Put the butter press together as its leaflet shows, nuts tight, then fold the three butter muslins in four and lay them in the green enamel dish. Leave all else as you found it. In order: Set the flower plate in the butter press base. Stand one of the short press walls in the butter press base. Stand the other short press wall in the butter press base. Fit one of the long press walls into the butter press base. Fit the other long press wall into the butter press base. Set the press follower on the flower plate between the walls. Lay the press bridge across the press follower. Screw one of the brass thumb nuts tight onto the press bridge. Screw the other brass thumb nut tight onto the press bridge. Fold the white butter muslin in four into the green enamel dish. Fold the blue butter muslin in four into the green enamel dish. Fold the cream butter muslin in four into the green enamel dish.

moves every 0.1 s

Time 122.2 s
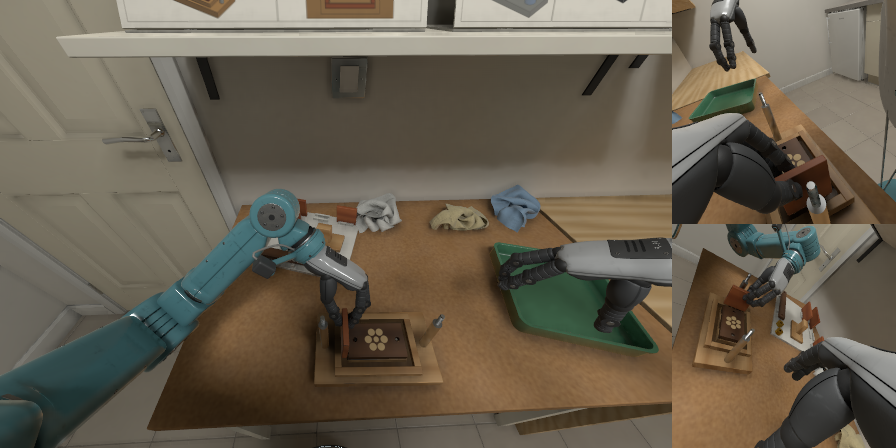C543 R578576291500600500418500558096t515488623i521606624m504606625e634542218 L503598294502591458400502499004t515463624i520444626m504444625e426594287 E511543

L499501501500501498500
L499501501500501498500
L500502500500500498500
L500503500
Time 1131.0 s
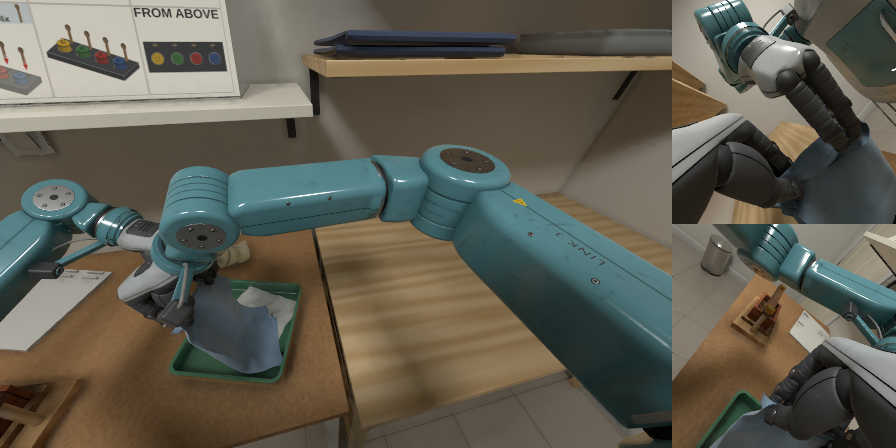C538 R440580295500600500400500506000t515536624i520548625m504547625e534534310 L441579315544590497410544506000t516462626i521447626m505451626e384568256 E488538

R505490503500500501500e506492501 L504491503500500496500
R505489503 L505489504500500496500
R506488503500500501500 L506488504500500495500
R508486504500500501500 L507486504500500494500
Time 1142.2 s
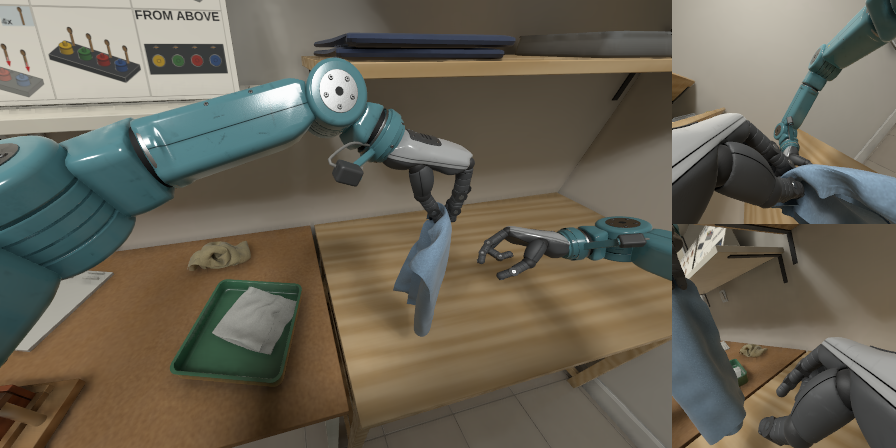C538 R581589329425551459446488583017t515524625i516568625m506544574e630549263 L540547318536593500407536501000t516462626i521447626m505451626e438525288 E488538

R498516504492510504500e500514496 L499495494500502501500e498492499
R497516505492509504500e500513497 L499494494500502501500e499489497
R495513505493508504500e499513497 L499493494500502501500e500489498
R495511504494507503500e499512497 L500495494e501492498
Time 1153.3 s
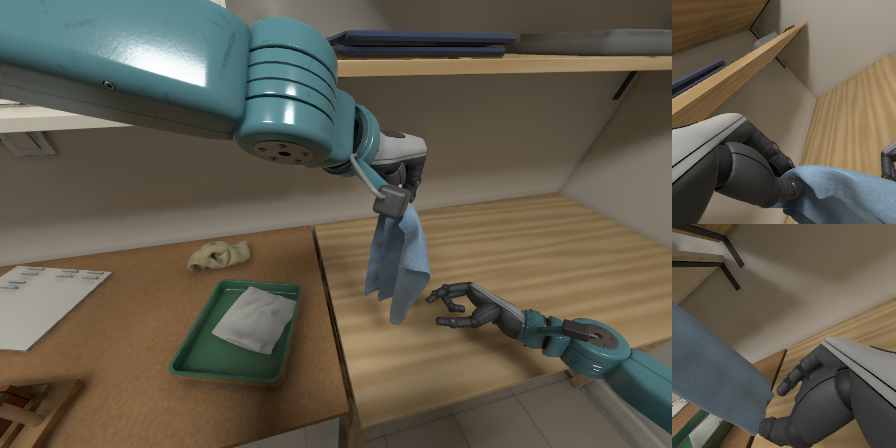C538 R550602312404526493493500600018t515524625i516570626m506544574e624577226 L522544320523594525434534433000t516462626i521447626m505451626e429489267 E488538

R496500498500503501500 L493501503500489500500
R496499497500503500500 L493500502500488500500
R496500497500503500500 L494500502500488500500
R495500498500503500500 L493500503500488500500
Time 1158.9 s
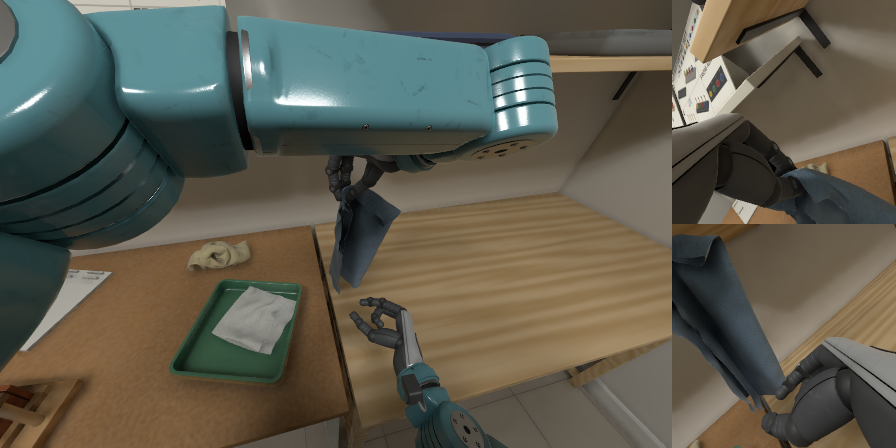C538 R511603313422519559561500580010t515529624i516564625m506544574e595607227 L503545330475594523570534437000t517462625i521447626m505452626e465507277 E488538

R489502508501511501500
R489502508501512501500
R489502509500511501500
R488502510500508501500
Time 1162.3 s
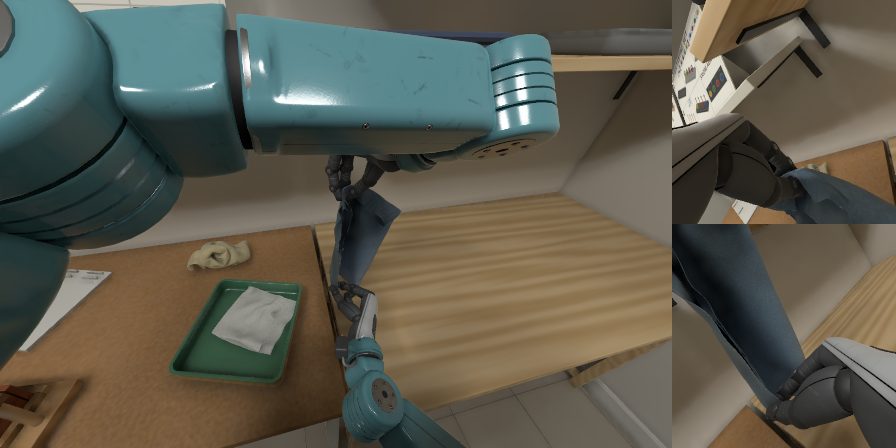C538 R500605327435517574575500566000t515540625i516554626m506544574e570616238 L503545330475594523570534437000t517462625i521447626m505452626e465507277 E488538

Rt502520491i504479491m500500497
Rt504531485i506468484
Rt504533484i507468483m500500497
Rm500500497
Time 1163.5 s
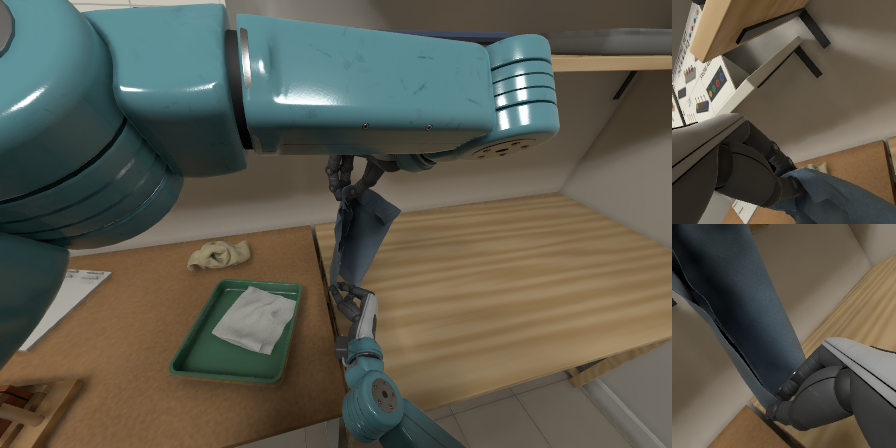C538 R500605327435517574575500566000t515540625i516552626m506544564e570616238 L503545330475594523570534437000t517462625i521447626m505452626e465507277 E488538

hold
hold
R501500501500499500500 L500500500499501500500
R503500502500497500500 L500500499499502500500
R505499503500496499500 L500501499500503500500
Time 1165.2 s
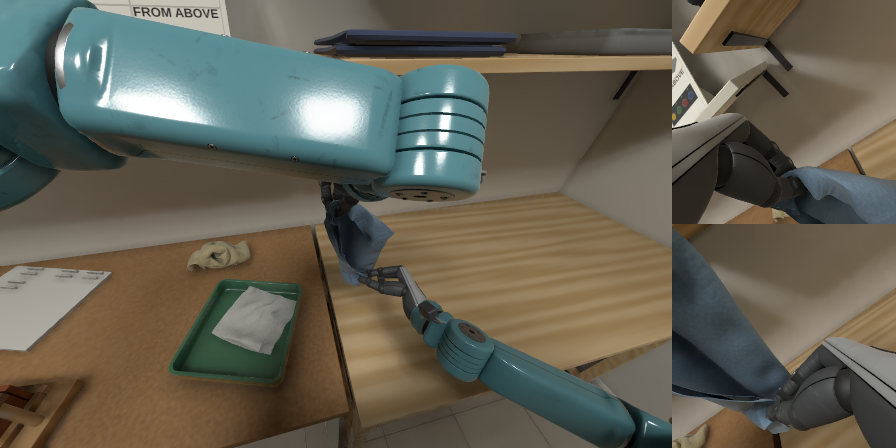C538 R517602333409525534535499594000t515540625i516552626m506545563e610594254 L499549325485594530540534415000t517462625i521447626m505452626e445504279 E488538

R519494506499487497500e532456518 L497506495500511499500
R520494506499488495500e528454518 L496507495500509498500
R520493506500488494500e524453515 L496507496500508497500
R521491505501488493500e520454512 L497508495500508497500
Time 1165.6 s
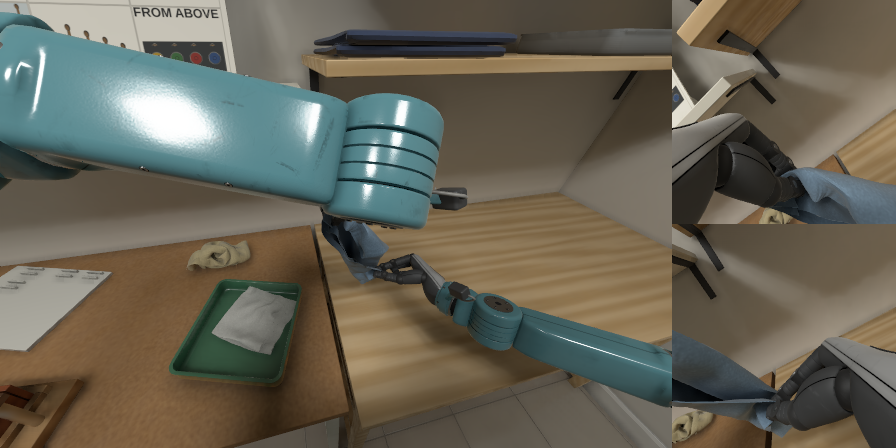C538 R525600335407532517518498598000t515541625i516552626m506545563e622575261 L498552324493594532529533410000t517462625i521447626m505452626e437504279 E488538

R522490504501489493500e516455509 L498509495500508497500
R522489504500489493500 L498510495501508497500
R522487505500488493500 L498510495501508497500
R521486504501488493500 L498511494500508497500
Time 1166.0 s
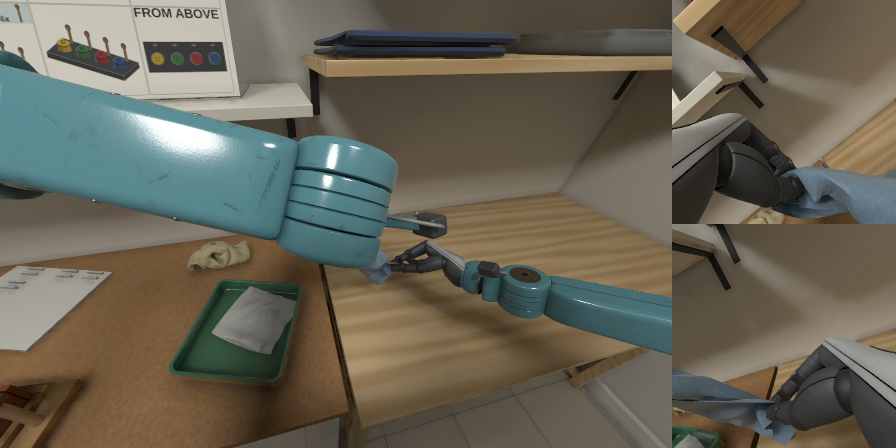C538 R535595336409541502500496600000t515541625i516552626m506545563e628557264 L498556321501594534519533408000t517462625i521447626m505452626e430507280 E488538

R520485503501488493500 L498511495500508497500
R518484503500488493500 L498510495500508497500
R517483503501489493500 L499511496500507496500
R515482502503492491500 L500511496500504494500
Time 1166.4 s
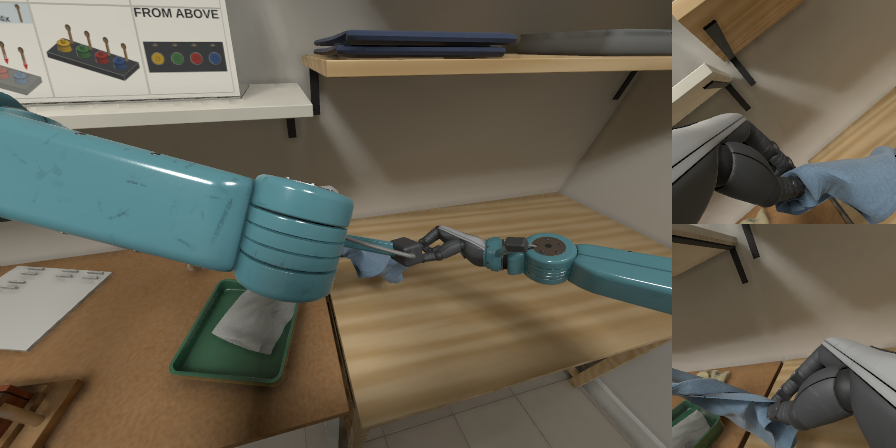C538 R542589337415551488483495599000t514541625i516552626m506545563e630547264 L497561319510594533511532406000t517461625i521447626m505452626e424511281 E488538

R513479501505495489500 L501511496500501492500
R512475501506497488500 L502511496500500491500
R512473500506497488500 L503512496500500491500
R511471500506497488500 L503512497500499491500e497510503
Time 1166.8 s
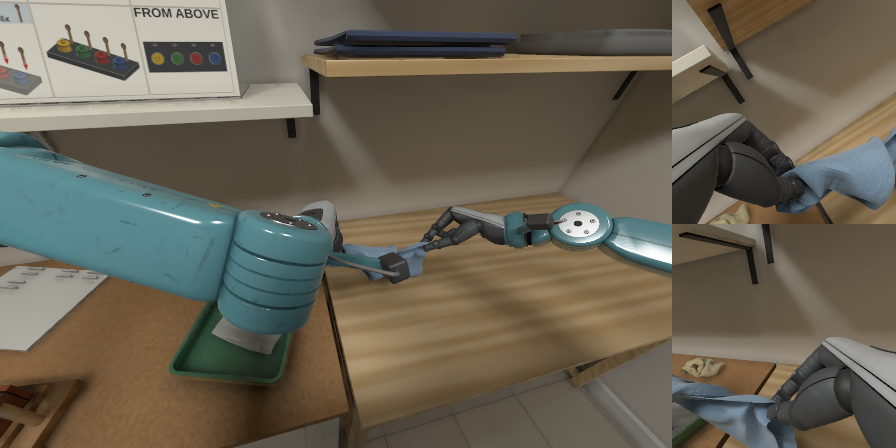C538 R548579337426566489477491597000t514541625i516552626m506545563e631542261 L499566318522592533515531406000t517461625i521447626m505452626e420516282 E488538

R510471500506497488500 L504512497500499491500
R508471499506497489500 L505511497500500491500
R506472498506497489500 L504511498500500491500
R504474498506497489500 L504510498500500491500
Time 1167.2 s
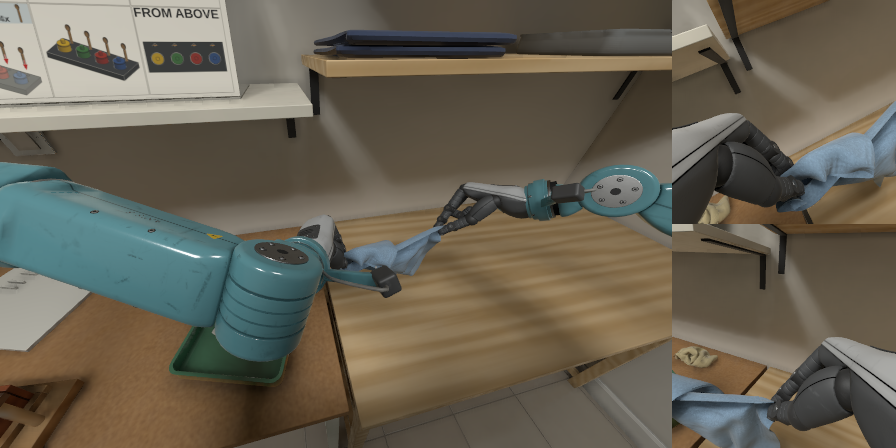C538 R552567336438579493471486595000t514541625i516552626m506545563e632539259 L501570317534588534520528406000t517461625i521447626m505452626e419522283 E488538

R502476497507498489500 L505510498500499491500
R501477496508498489500 L506510499500499491500
R501477495508498489500 L506509499501500491500
R502479495507499489500 L505508499500500492500e498511501
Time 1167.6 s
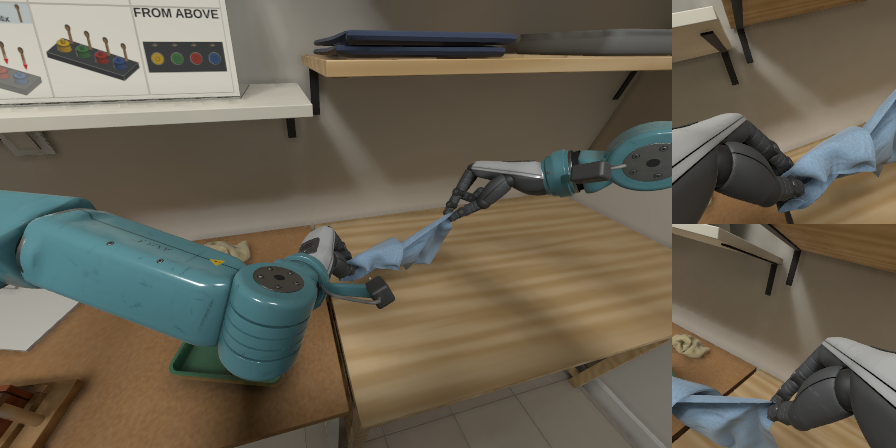C538 R553558335452588501466481592000t514541625i516552626m506545563e632538259 L504574316545582535524526407000t517461625i521447626m505452626e418529284 E488538

R501481495507499490500 L505508499500500492500
R501483495507498491500 L506508500500500493500
R501485496506498492500 L506507500500500493500
R501486496505499493500 L505506500500500494500
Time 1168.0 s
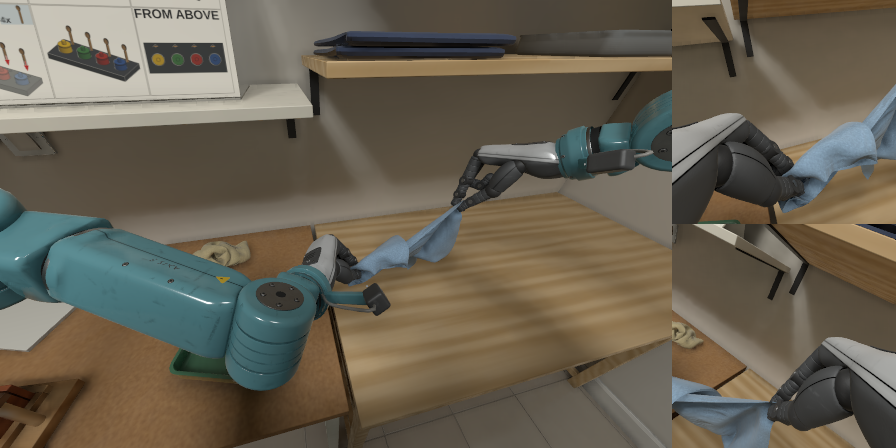C538 R554551333464593509462477589000t514541625i516552626m506545563e631538261 L507577316553577535527523407000t518461625i521447626m505452626e417534285 E488538

R500488496504499494500 L504505500500499495500
R500490497504499495500 L503504500500499496500
R501492497503499496500 L503504501500500497500
R501493498503499497500 L502504500500500497500
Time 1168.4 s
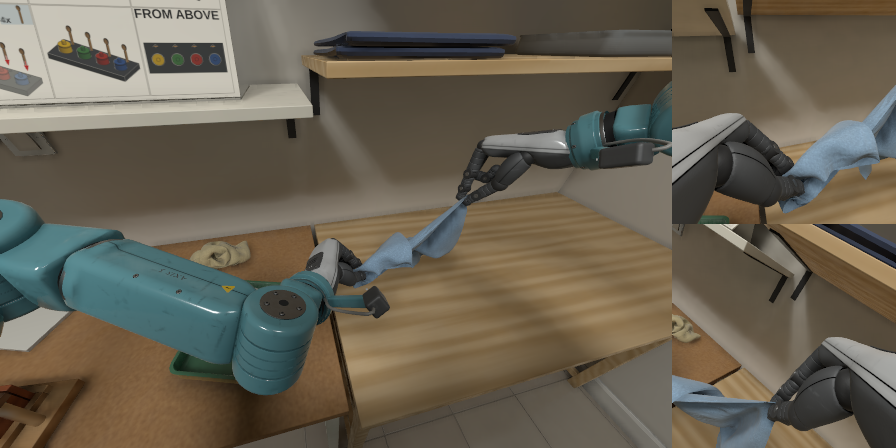C538 R554548332471595514459475588000t513541625i516552626m506545563e631538263 L509579316558574535529522407000t518461625i521447626m505452626e418538285 E488538

R500494499502500497500 L501503500
R500496499
hold
hold
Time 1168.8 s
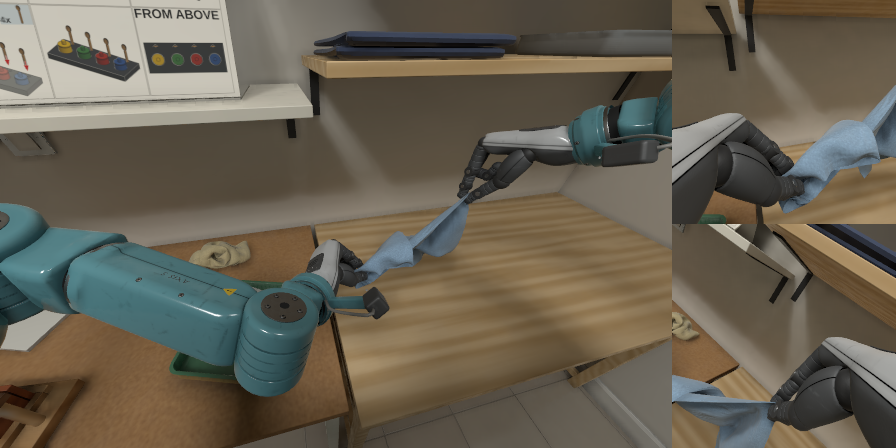C538 R554547332473595515458475587000t513541625i516552626m506545563e630539264 L510579317559573535529521407000t518461625i521447626m505452626e418539285 E488538

hold
hold
hold
hold
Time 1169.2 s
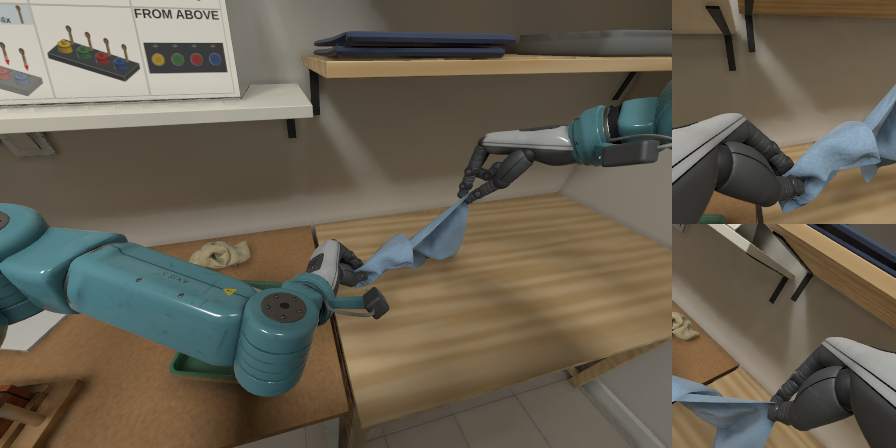C538 R554547332473595515458475587000t513541625i516552626m506545563e630539264 L510579317559573535529521407000t518461625i521447626m505452626e418539285 E488538

hold
hold
hold
hold
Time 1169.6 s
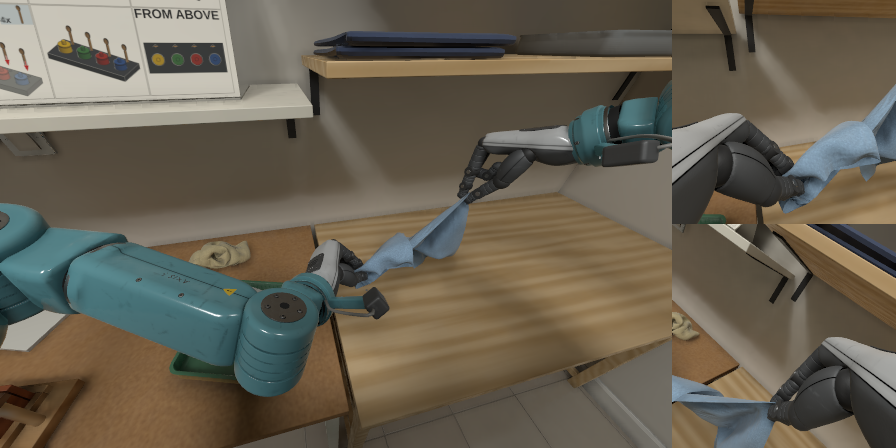C538 R554547332473595515458475587000t513541625i516552626m506545563e630539264 L510579317559573535529521407000t518461625i521447626m505452626e418539285 E488538

hold
hold
Lt501471486i498521490m500510494
Lt500480492i499507497m501513489
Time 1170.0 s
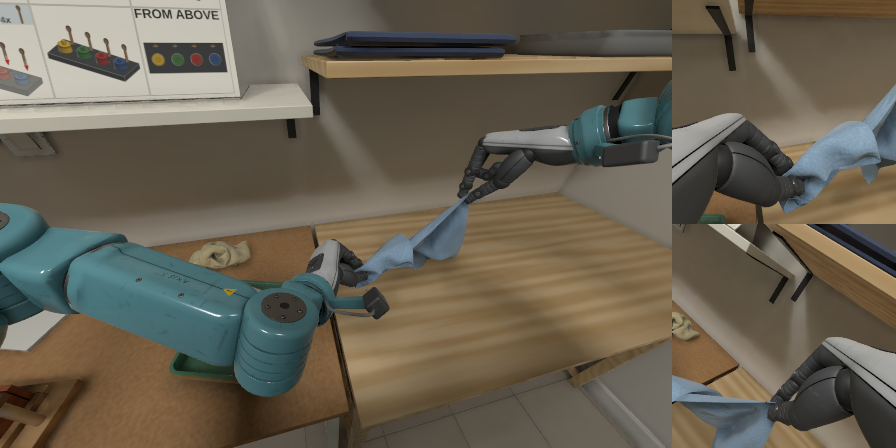C538 R554547332473595515458475587000t513541625i516552626m506545563e630539264 L510579317559573535529521407000t519460625i521446626m506452626e418539285 E488538

Lt497508502i498481503m500516474
Lt496533502i496458500m500511459
Lt494549499i495455497m501500458
Lt497540497m501493476
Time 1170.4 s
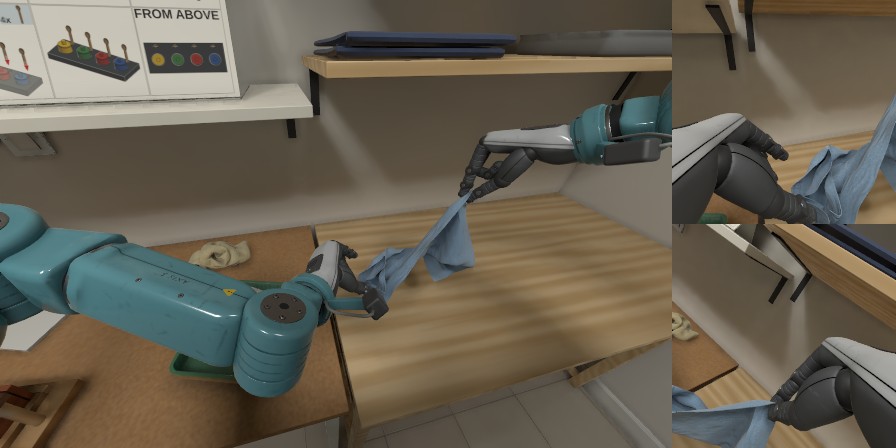C538 R555546332473595515459474587000t513541625i516552626m506545563e630539264 L509579316559573535529521407046t516495627i517407627m506462581e418539285 E488538

Lt499525495i498482495m500494492
R500501500 Lm500497498
Lm500497497
hold
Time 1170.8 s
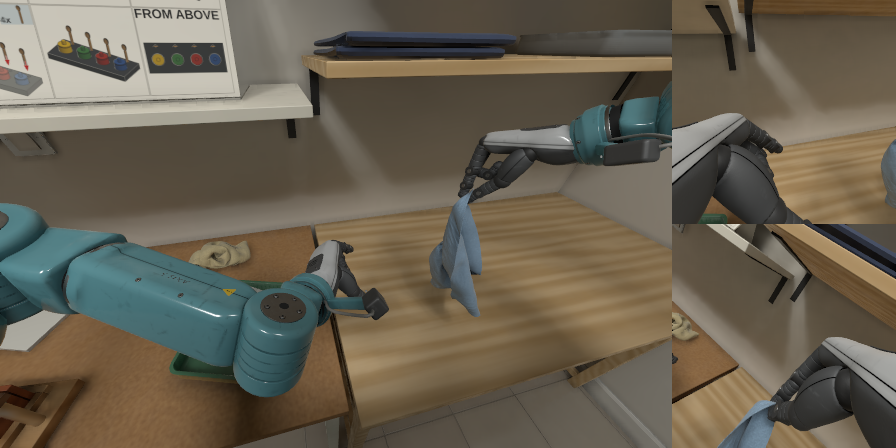C538 R555547332473595515459475587000t513541625i516552626m506545563e630539264 L509579316559573535529521407069t515511623i516398625m506457575e418539285 E488538

R500499500 L501500500500500499500
R500497499501500499500 L501502500500500497500t500501500
R500494499501500498500 L501503500500500495500e495515499
R499490498501500497500 L501505500500500492500e493525497
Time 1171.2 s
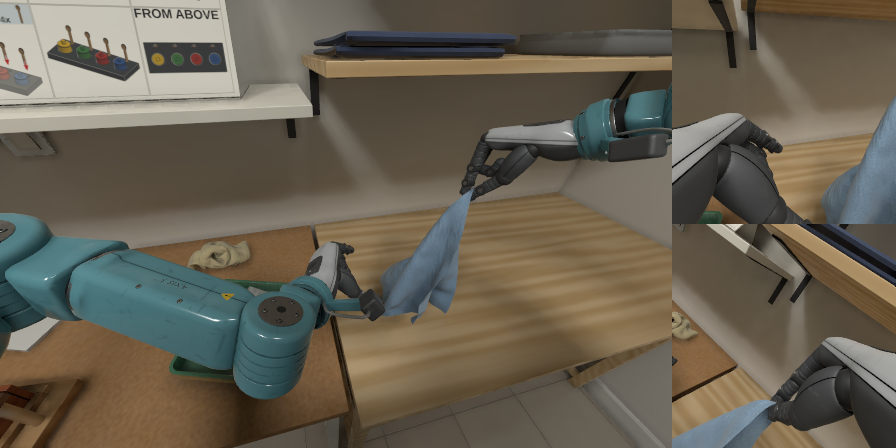C538 R555544331475595516458474587000t513541625i516552626m506545563e630539264 L510580316562570535530520407070t515512623i516398625m506456574e417542285 E488538

R499487498502500497500 L502507501500500490500
R500486498502500497500 L503507501500500489500
R501486498502500497500 L503507500501500489500
R500486498502499496500 L503507500501500489500e493529493
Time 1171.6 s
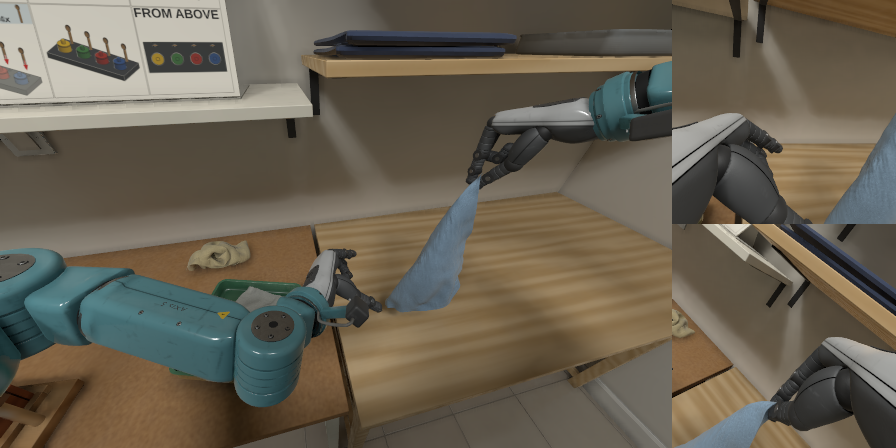C538 R555539331479596519457474586000t513541625i517552626m506545563e628539269 L511582317573559536533515407070t515512623i516398625m506456574e414552283 E488538

R499486498502499496500 L502508500500499489500e493536490
R499486498502500496500 L502508501500499489500e494538487
R500487498502500496500 L503507501500500489500e495537485
R500487498501500497500 L503507500500500489500e496536483
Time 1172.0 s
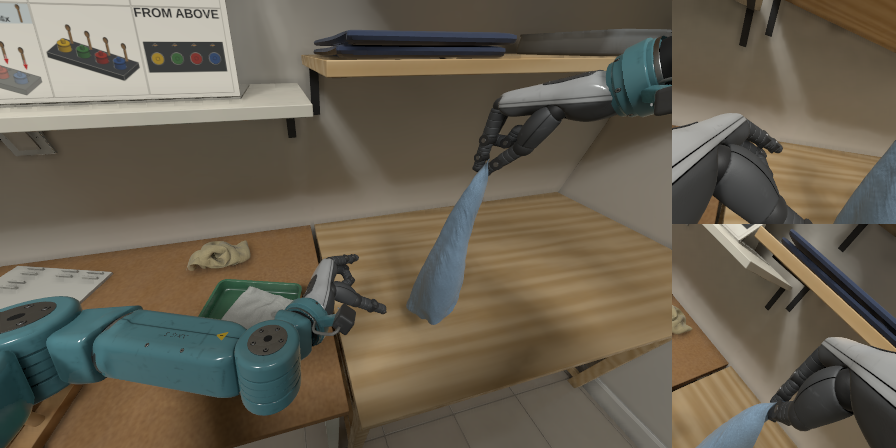C538 R555533330485596521455474585000t513541625i517552626m506545563e625538274 L513585317581547536536509407070t515512623i516398625m506456574e411567278 E488538

R500487498501500497500 L502507500501500489500e497533483
R500490499502500497500 L502505500501500491500e499525486
R500494499 L502504500500500494500e500517490
Le501508495
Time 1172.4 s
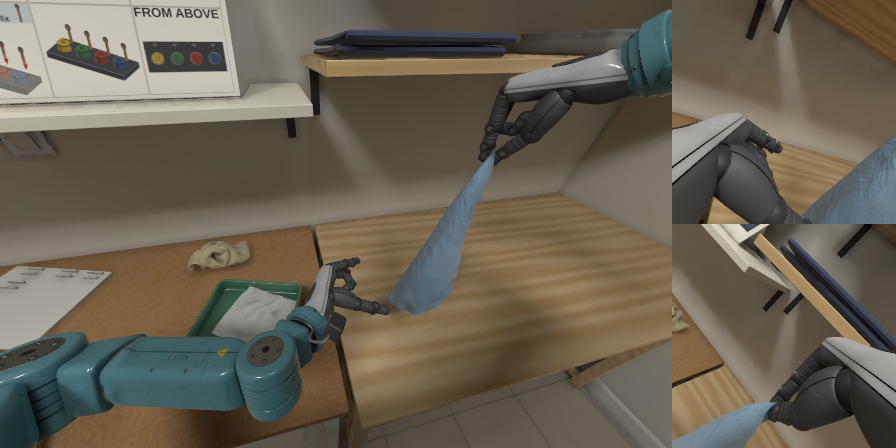C538 R555529329487597523454474585000t513541625i517551626m506545563e623537278 L514587317586537536537506407070t515512623i516398625m506456574e411578272 E488538

R500499500
Ri506470484
Rt507531485
hold
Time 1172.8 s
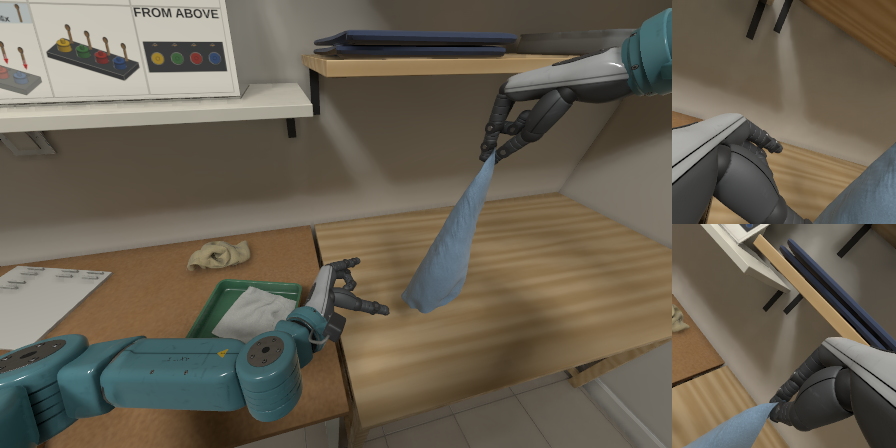C538 R555529329487597523454474585000t511542624i517550625m506545563e623537278 L514587317586537536537506407070t515512623i516398625m506456574e411579272 E488538

hold
hold
hold
hold
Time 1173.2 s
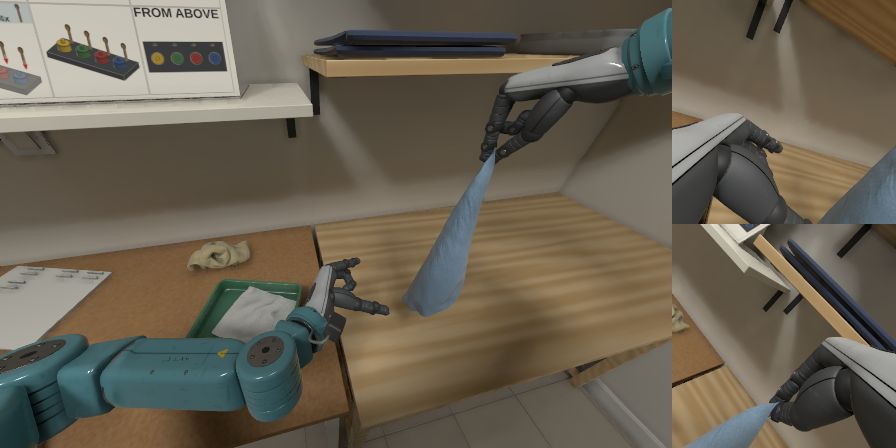C538 R555529329487597523454474585000t510542624i517549625m506545563e623537278 L514587317586537536537506407070t515512623i516398625m506456574e411579272 E488538

hold
hold
hold
hold
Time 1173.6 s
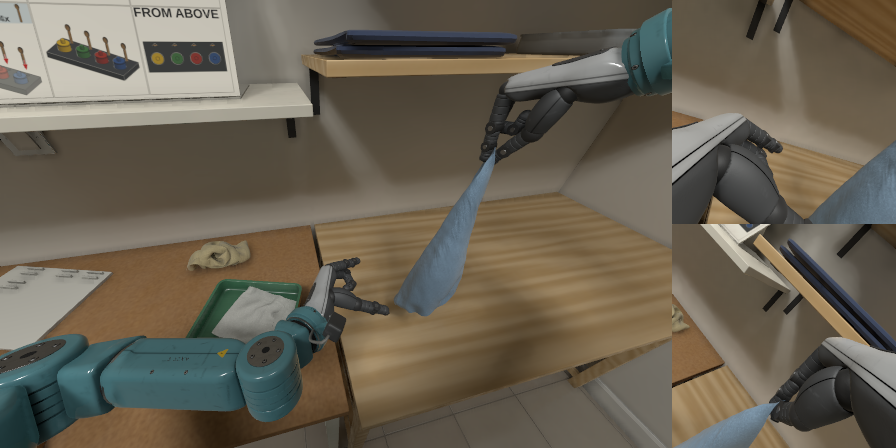C538 R555529329487597523454474585000t510542624i517549625m506545563e623537278 L514587317586537536537506407070t515512623i516398625m506456574e411579272 E488538

hold
hold
hold
hold
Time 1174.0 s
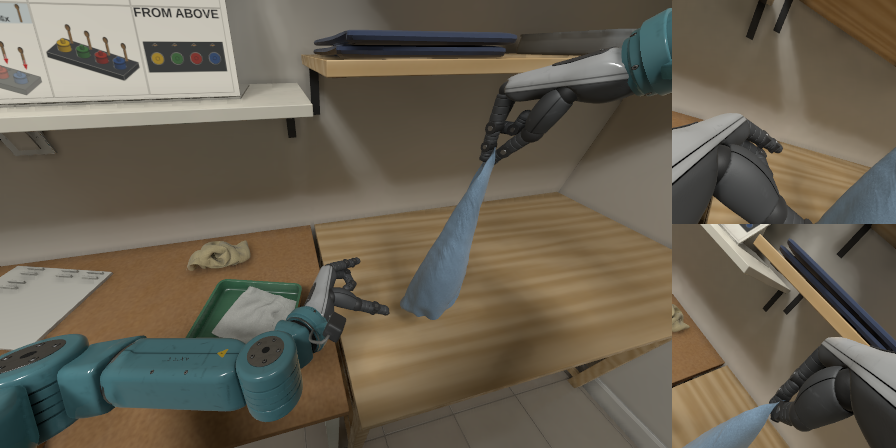C538 R555529329487597523454474585000t510542624i517549625m506545563e623537278 L514587317586537536537506407070t515512623i516398625m506456574e411579272 E488538

hold
hold
hold
hold
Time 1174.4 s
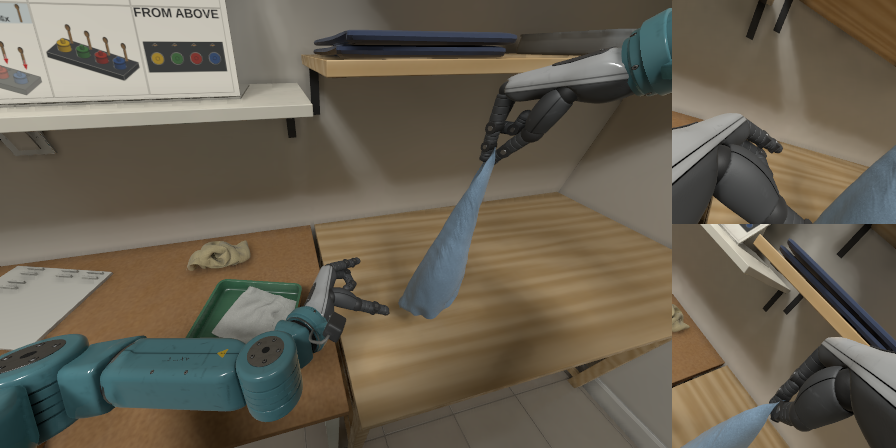C538 R555529329487597523454474585000t510542624i517549625m506545563e623537278 L514587317586537536537506407070t515512623i516398625m506456574e411579272 E488538

hold
hold
hold
hold
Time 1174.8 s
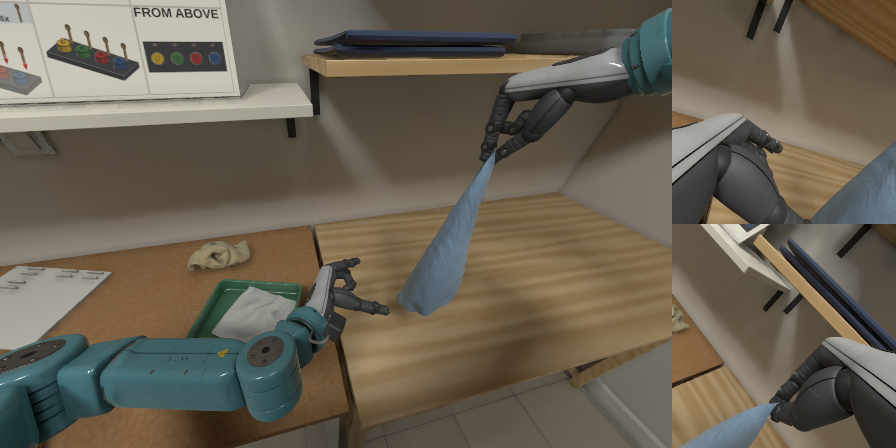C538 R555529329487597523454474585000t510542624i517549625m506545563e623537278 L514587317586537536537506407070t515512623i516398625m506456574e411579272 E488538

hold
hold
hold
hold
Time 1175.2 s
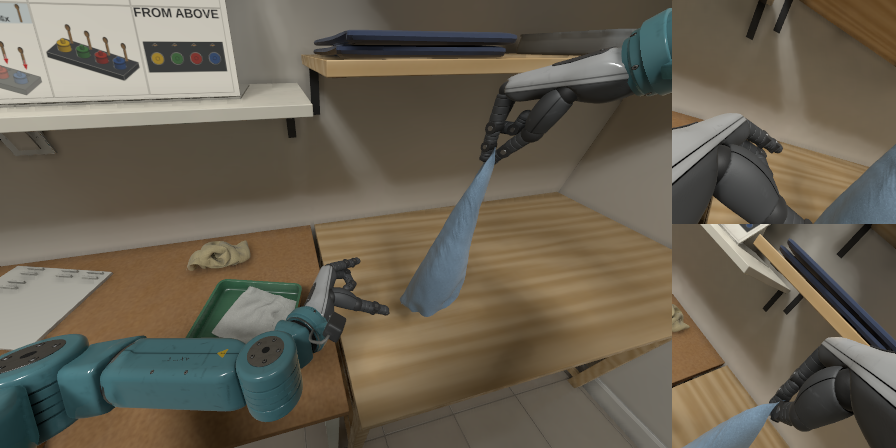C538 R555529329487597523454474585000t510542624i517549625m506545563e623537278 L514587317586537536537506407070t515512623i516398625m506456574e411579272 E488538

hold
hold
hold
hold
hold
